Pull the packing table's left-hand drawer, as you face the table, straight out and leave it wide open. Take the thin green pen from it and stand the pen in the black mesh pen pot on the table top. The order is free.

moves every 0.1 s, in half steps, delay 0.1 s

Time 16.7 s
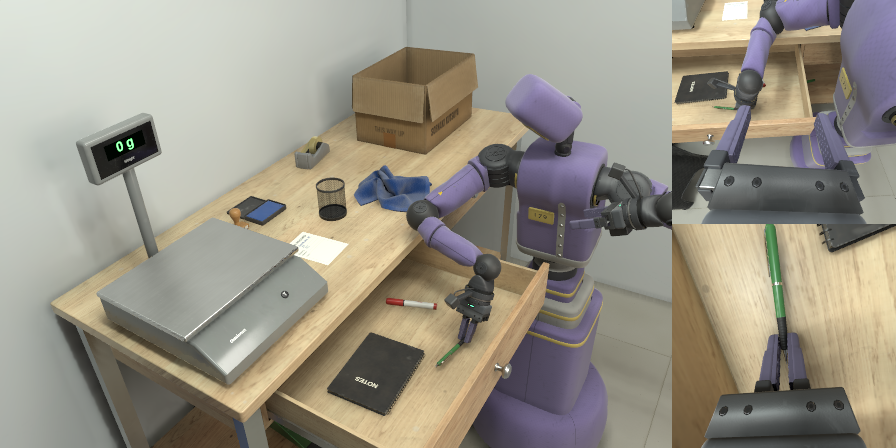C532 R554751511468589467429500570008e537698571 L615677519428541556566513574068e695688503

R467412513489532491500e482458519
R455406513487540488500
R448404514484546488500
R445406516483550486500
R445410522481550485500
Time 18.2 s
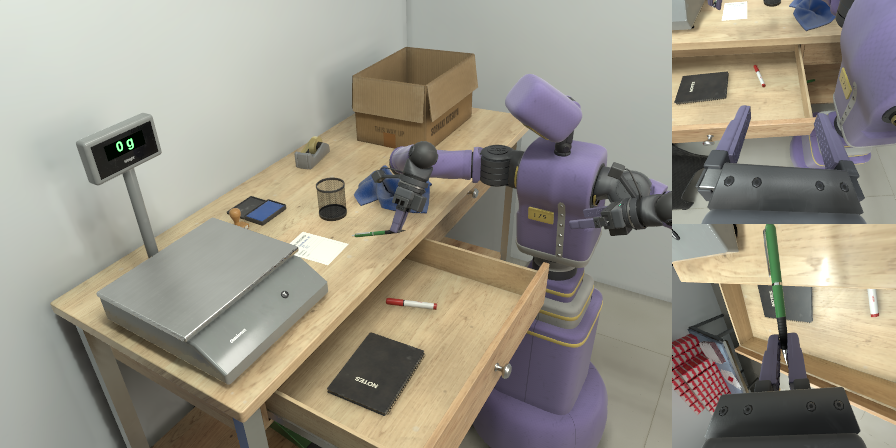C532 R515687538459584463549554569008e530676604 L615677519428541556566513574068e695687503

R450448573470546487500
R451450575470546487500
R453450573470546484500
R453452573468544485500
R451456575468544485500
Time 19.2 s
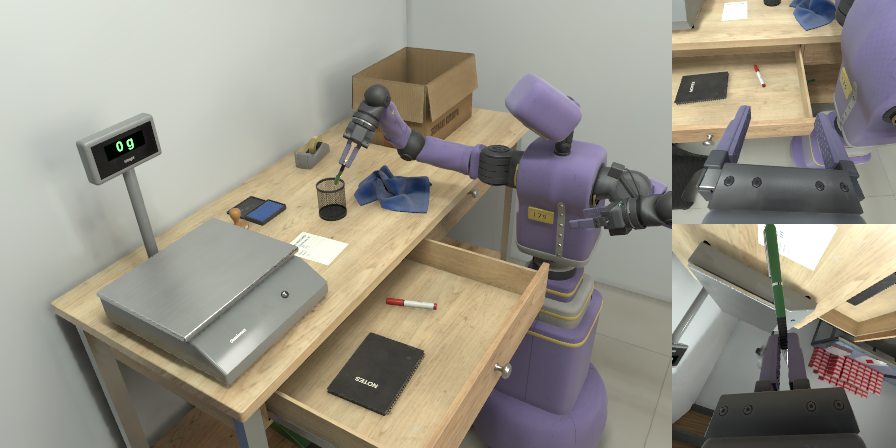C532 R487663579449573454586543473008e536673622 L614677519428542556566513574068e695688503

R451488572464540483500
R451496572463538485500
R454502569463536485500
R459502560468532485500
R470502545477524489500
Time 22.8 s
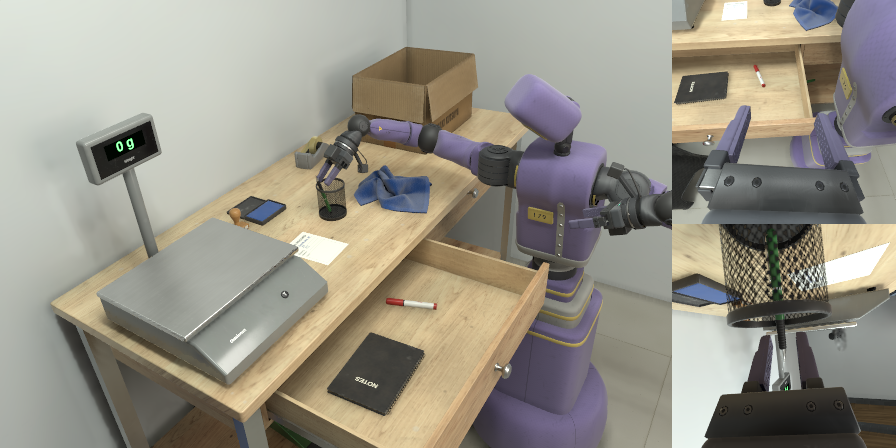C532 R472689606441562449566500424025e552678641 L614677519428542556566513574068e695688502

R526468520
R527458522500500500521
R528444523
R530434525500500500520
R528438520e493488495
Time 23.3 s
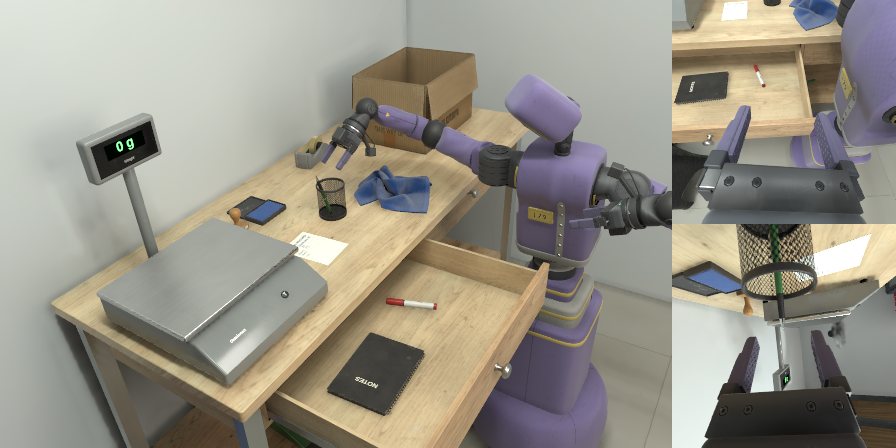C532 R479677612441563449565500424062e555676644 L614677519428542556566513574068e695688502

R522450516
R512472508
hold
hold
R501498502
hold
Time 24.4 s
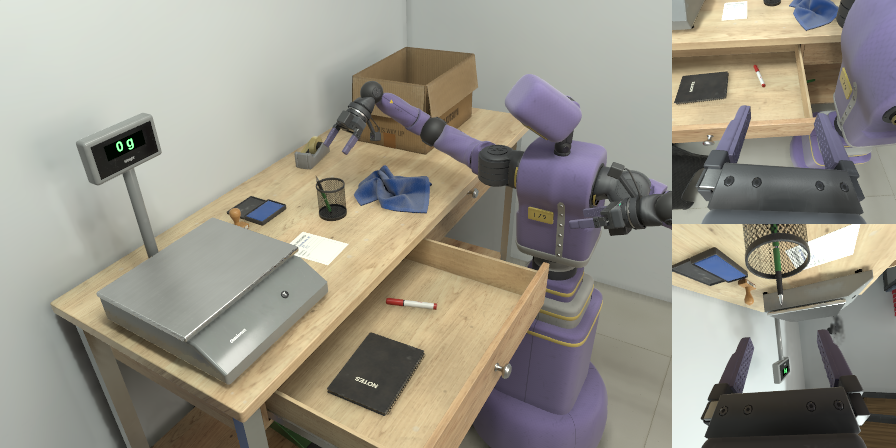C532 R482669615441563449565500424068e555673643 L614677519428542556566513574068e695688502

hold
hold
hold
hold
hold
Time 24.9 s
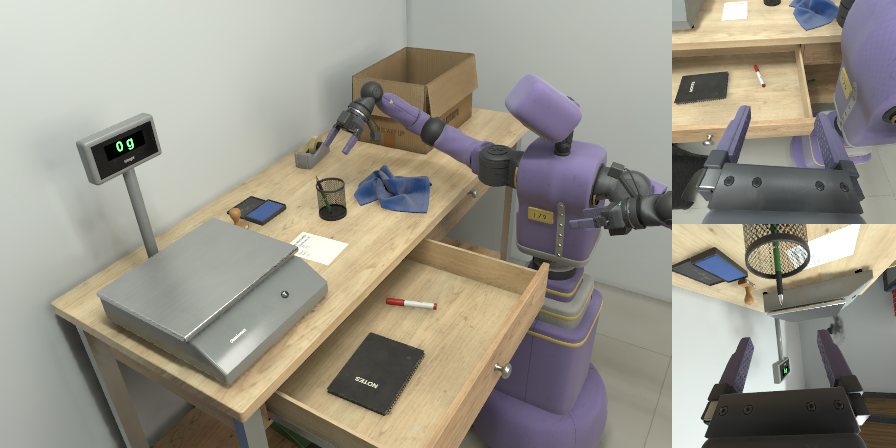C532 R482669615441563449565500424068e555673643 L614677519428542556566513574068e695688502

done
